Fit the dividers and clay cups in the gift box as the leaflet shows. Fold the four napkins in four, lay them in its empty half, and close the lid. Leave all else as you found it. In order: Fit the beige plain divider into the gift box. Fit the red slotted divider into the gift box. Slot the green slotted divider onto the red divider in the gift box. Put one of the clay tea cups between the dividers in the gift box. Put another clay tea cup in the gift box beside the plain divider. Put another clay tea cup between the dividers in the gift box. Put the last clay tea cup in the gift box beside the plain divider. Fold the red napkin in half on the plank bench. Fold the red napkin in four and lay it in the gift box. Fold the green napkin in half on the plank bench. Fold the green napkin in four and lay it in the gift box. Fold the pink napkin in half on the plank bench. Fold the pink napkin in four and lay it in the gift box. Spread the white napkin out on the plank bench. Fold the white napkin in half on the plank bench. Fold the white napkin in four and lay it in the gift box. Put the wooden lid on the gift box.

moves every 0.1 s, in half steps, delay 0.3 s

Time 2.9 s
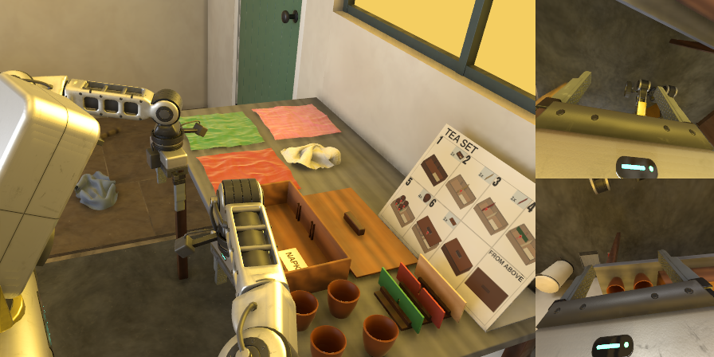C533 R498667402500600500452500588110e508618330 L457671486500600500548500412110e385611478

hold
R500496500 L500496500
R500488500e500488500 L500488500e500488500
R500478500e500476500 L500478500e500476500
R500468500e500466500 L500468500e500466500
R500460500e500462500 L500460500e500462500
R500450500e499456501 L500450500e501456499
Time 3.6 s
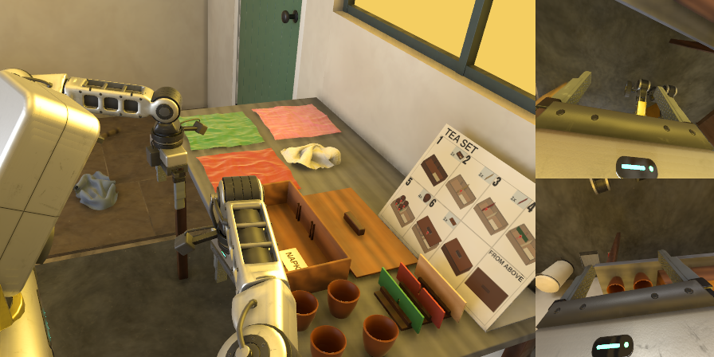C533 R498665402500600500452500588110e508617330 L457668486500600500548500412110e385610478

R500448500e497456500 L500448500e500456497
R500458500e500460500 L500458500e500460500
R500464500e500462500 L500464500e500462500
R500466500e500462500 L500466500e500462500
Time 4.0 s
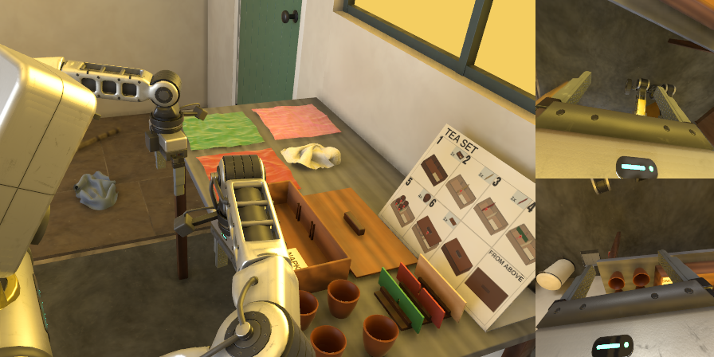C533 R498654402500600500452500588110e508606330 L457657486500600500548500412110e385600477

R500462500e500462500 L500460500e500462500
R500462500e500462500 L500462500e500462500
R500464500e500462500 L500464500e500462500
R500462500e500462500 L500462500e500462500
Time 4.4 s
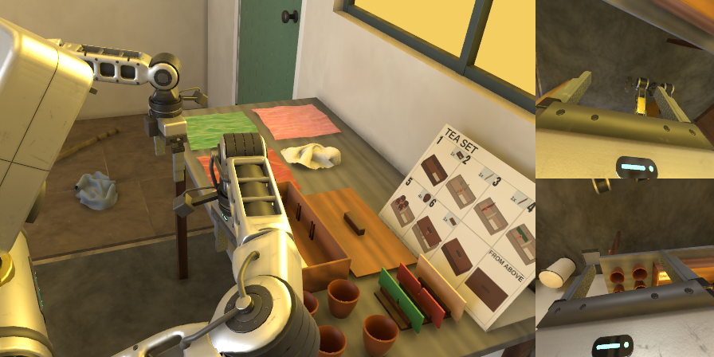C533 R498645402500600500452500588110e508598330 L457649486500600500548500412110e385591477

R500462500e500462500 L500462500e500462500
R500460500e500462500 L500460500e500462500
R500462500e500462500 L500462500e500462500
R500464500e500462500 L500464500e500462500
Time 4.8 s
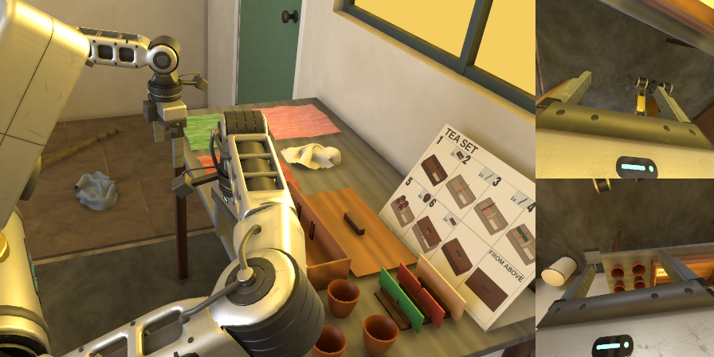C533 R498638402500600500452500588110e508591330 L457642486500600500548500412110e385585477

R500464500e500462500 L500464500e500462500
R500462500e500462500 L500462500e500462500
R500462500e500462500 L500462500e500462500
R500462500e500462500 L500462500e500462500
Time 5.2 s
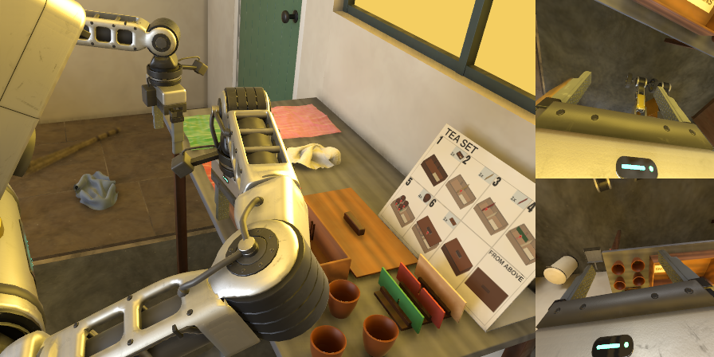C533 R498630402500600500452500588110e508583330 L457633486500600500548500412110e385576477

R500462500e500462500 L500462500e500462500
R500466500e503464500 L500466500e500464503
R500476500e503468500 L500476500e500466503
R500488500e503482500 L500488500e500480503
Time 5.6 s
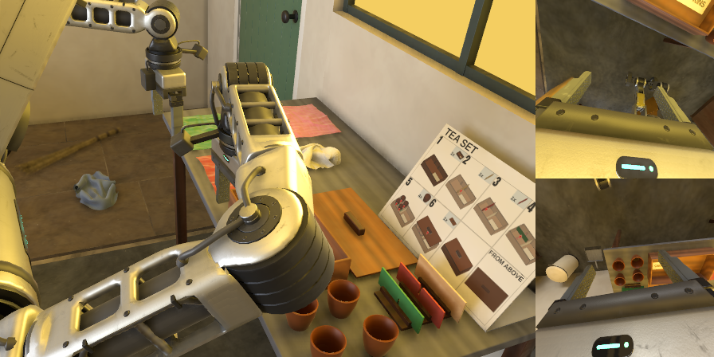C533 R498621402500600500452500588110e508574330 L457625486500600500548500412110e385568477

Re500494500
L500500500
hold
hold
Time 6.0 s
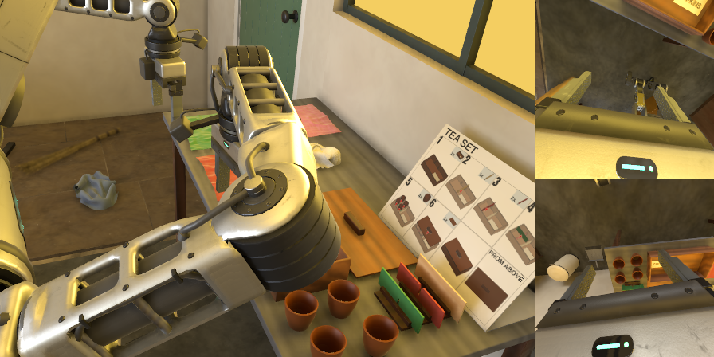C533 R498617402500600500452500588110e508568330 L457621486500600500548500412110e385561478

hold
E500509
E500533
E500565
E500593
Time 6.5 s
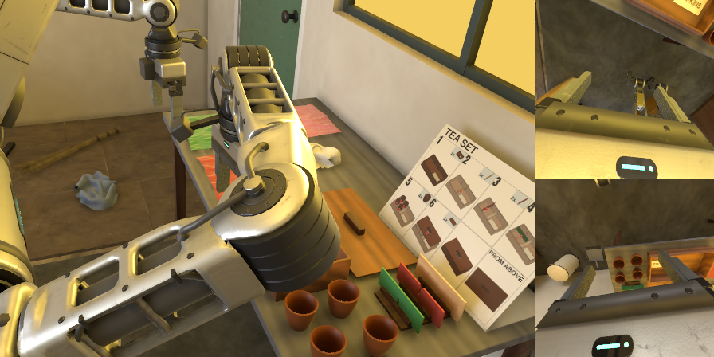C533 R498617402500600500452500588110e508568330 L457621486500600500548500412110e385562478

E500605
E500597
E500570
hold
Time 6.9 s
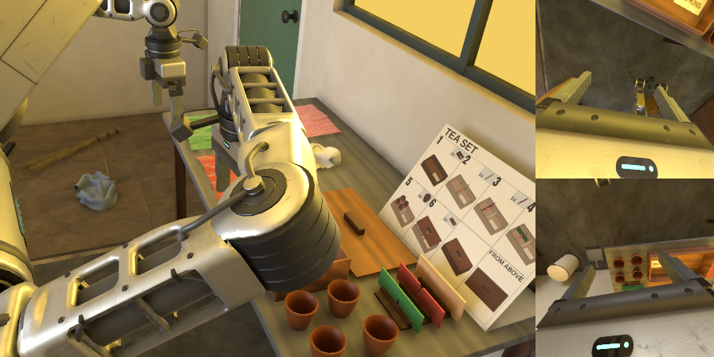C533 R498617402500600500452500588110e508568330 L457621486500600500548500412110e385562478

hold
hold
hold
hold
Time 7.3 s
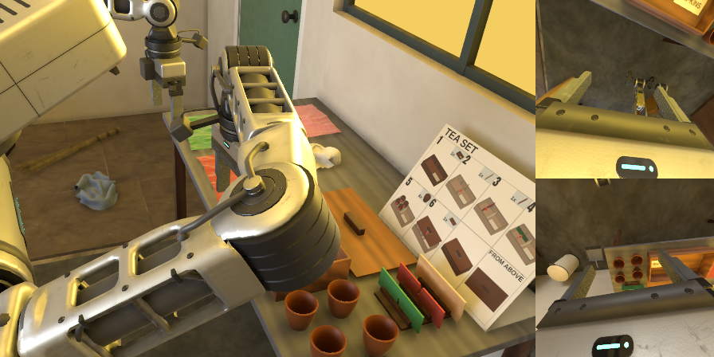C533 R498617402500600500452500588110e508568330 L457621486500600500548500412110e385562478

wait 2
B500500504
B500500513
B500500525
R499500501 L499500501 B500500538
B500500549
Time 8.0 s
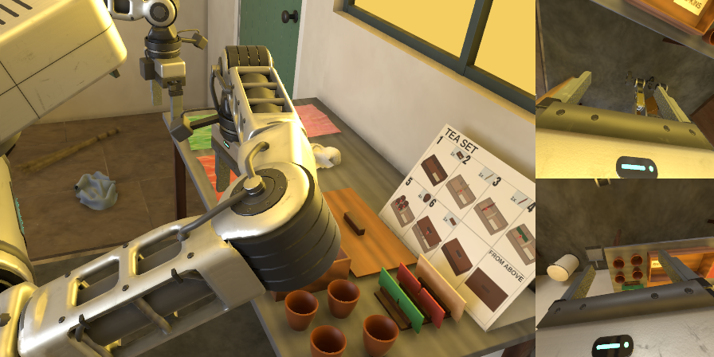C533 R498617402500600500452500587110e508568331 L456620486500600500549500413110e385561478

R499500501 L497500500 B500500558
R498500501 L497500500 B500500566
R498500501 B500500571
L498500501 B500500574
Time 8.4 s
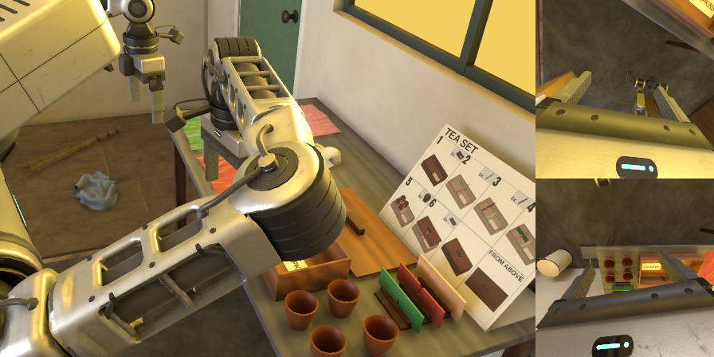C533 R493617412500600500442500582110e511568342 L443620491500600500558500418110e372562475

B500500575
B500500574
B500500570
B500500564
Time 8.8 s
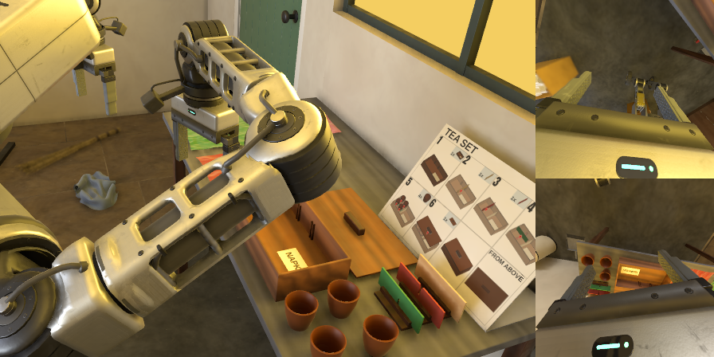C533 R480617429500600500426500568110e513568365 L414621496500600500574500432110e349562465

B500500556
B500500546
L502500500 B500500535
R502500500 B500500523
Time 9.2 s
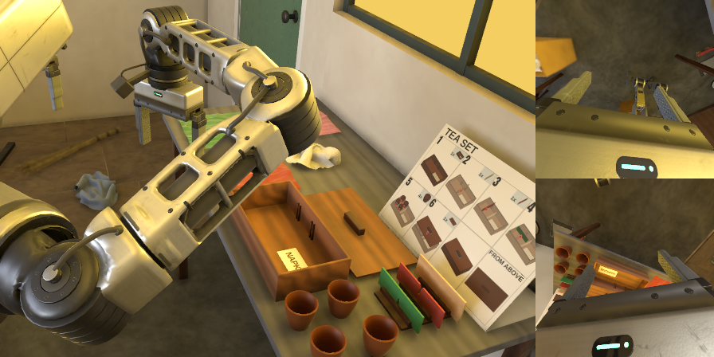C533 R464617444500600500414500550110e509568388 L385621495500600500586500450110e328562450

L502500502 B500500511
L504500501 B504500502
R502500500 B512500499
B521500499
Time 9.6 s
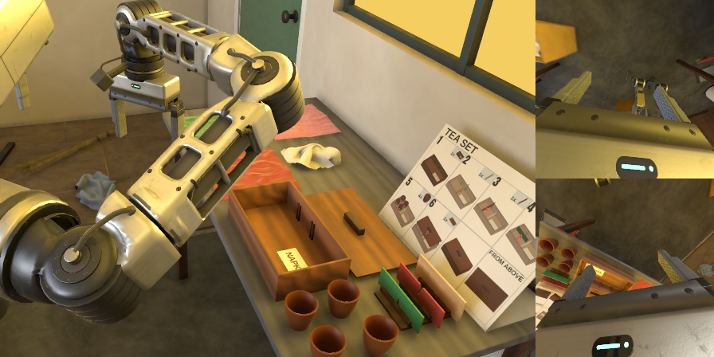C533 R454617450500600500408500540110e506568400 L370621491500600500592500460110e318562441

B531500500
B540500501
L500500502 B548500501
B554500500
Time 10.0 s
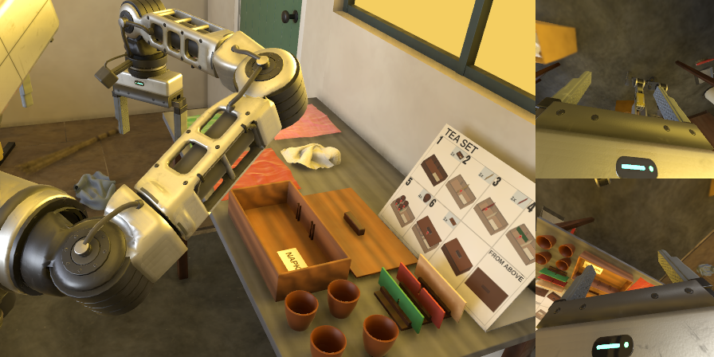C533 R456617454500600500408500540110e508568404 L372620495500600500592500460110e320561445

B559500500
B563500500
B566500500
B567500500
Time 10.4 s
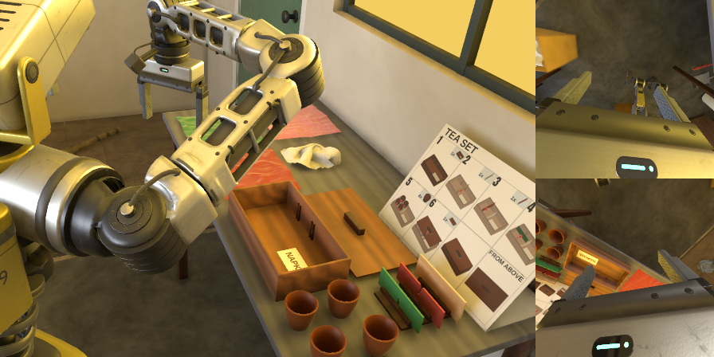C533 R464617473500600500408500540110e516568422 L380620514500600500592500460110e328561464

B567500501
B566500501
B563500500
B559500500
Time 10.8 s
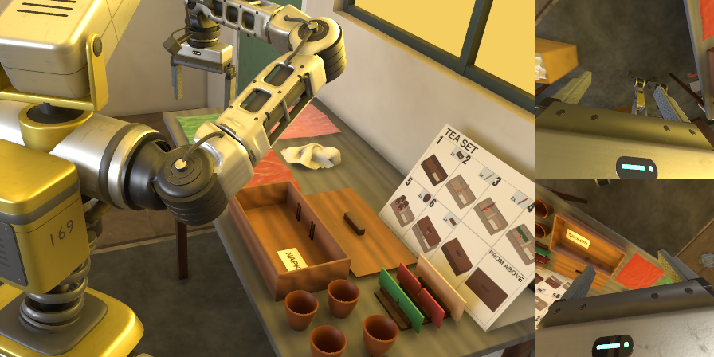C533 R476617499500600500408500540110e527568449 L391620541500600500592500460110e340561490

B553500500
B546500500
B539500500
B530500500
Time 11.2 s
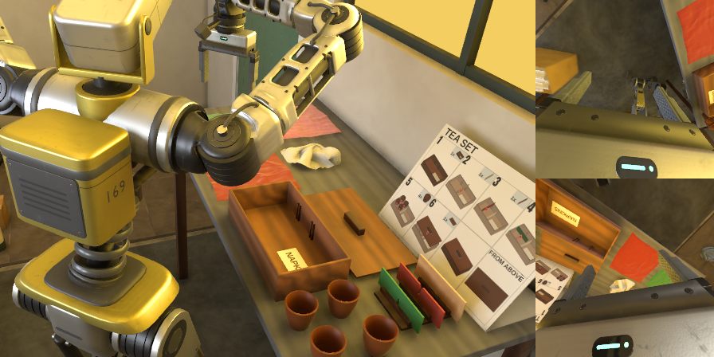C533 R487617525500600500408500540110e538568475 L402621566500600500592500460110e351561516

B521500500
B512500500
B504500498
B499500491
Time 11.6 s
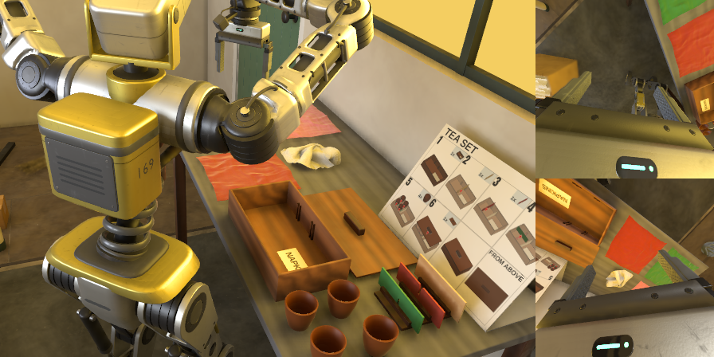C533 R494617542500600500408500540110e545568491 L409621583500600500592500460110e358561532

B499500480
L502500500 B500500468
B501500457
R504500499 B500500448
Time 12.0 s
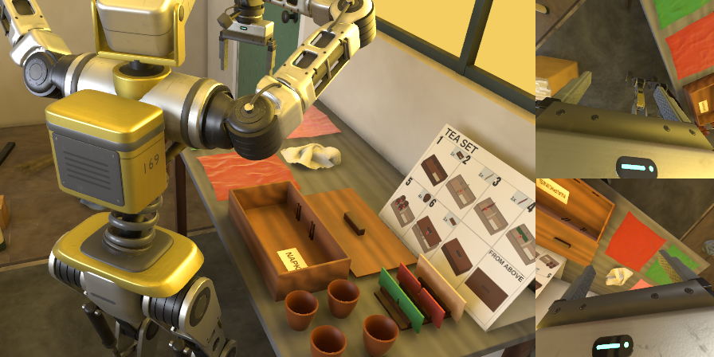C533 R496617544500600500409500541110e547568493 L412621586500600500591500459110e360561536

L502500500 B500500440
B500500433
B500500428
L502500499 B500500425
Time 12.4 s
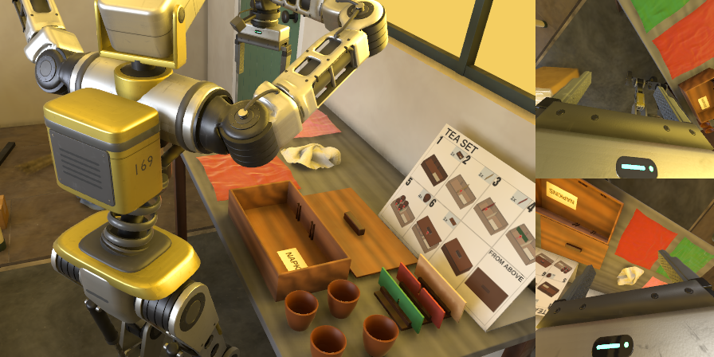C533 R507617537500600500414500552110e551568480 L428621589500600500586500448110e370561546

B500500423
B500500423
B500500425
B500500428
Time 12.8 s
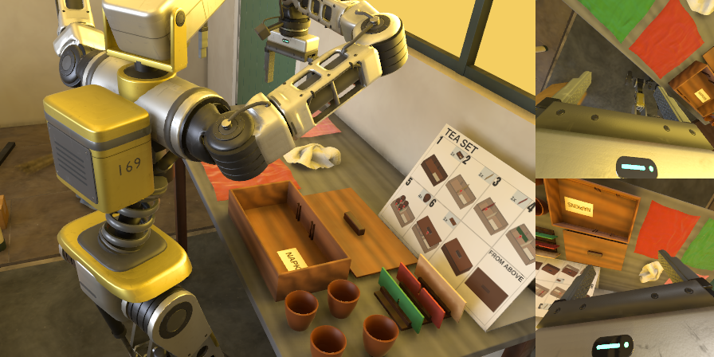C533 R523617522500600500428500569110e554568456 L458621589500600500573500431110e392561560

B500500433
B500500440
L499500501 B500500449
B500500458
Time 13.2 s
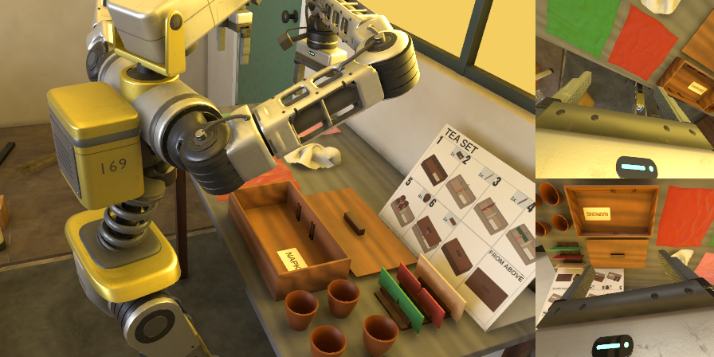C533 R536617502500600500445500584110e551568432 L488621583500600500555500416110e418561570

R499500502 B500500468
L499500502 B500500479
B500500491
R499500502 L496500502
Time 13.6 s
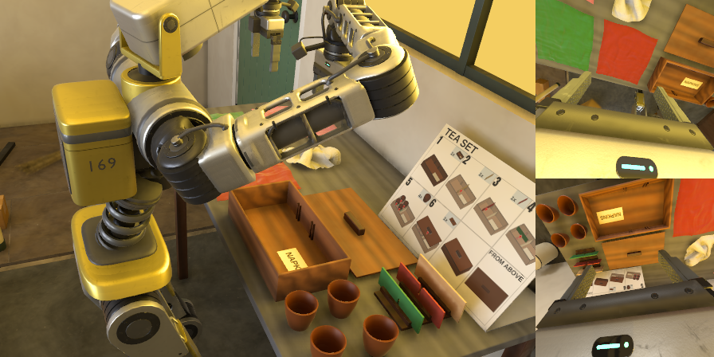C533 R543617486500600500461500592110e545568413 L510621574500600500539500408110e439561573

hold
L500500500
hold
hold
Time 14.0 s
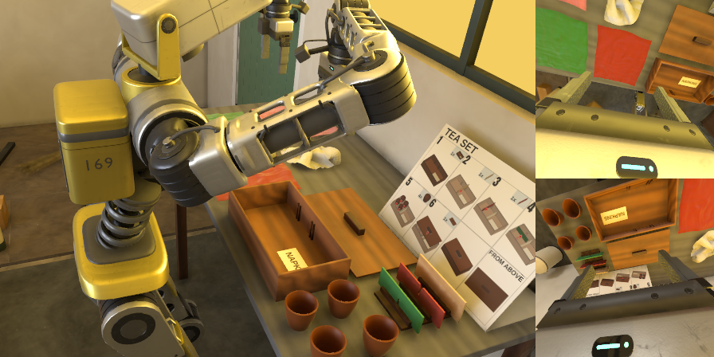C533 R543617484500600500463500593110e544568412 L513621573500600500537500407110e440561573

hold
E499499
E486488
E461467
E435446
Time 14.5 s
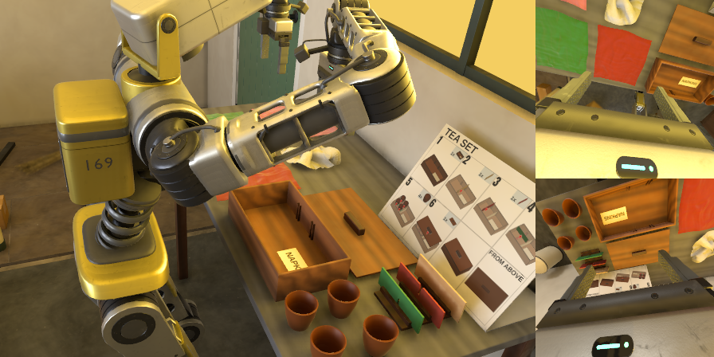C533 R543617484500600500463500593110e544568412 L512621573500600500537500407110e440561573

E424436
E435446
hold
hold
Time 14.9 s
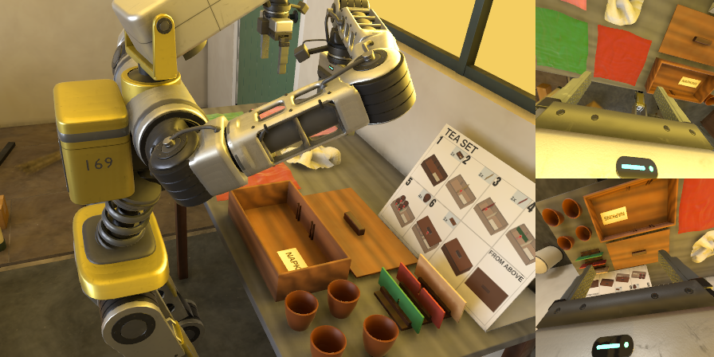C533 R543617484500600500463500593110e544568412 L513621573500600500537500407110e440561573

hold
hold
hold
hold
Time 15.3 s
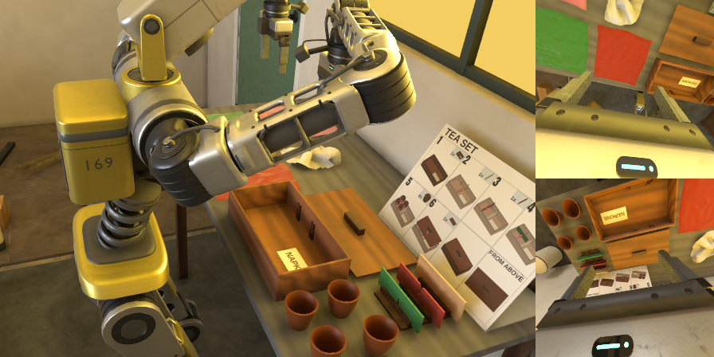C533 R543617484500600500463500593110e544568412 L513621573500600500537500407110e440561573

hold
R505504497500504500500
R512510495500508500500
R520516489500514500500
R527522485500520500460
R535528481500526500460
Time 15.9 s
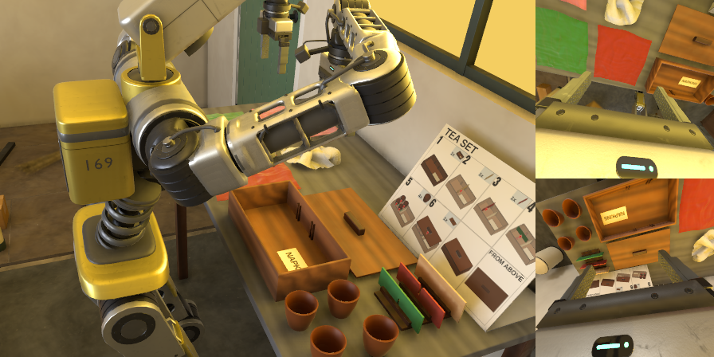C533 R544617483500600500465500594110e544568411 L512621573500600500537500407110e440561573

R540532478500530500460
R542534477500530500460
R541534479500530500460
R541534479500532500487
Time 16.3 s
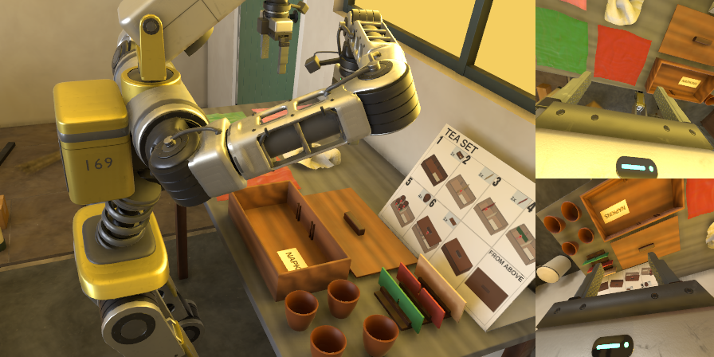C533 R551623480500600500481500598070e546571408 L512621573500600500537500407110e440561573

R541534479500532500500
R542534477500530500500
R542534477500530500500
R541532479501530498500e503510488
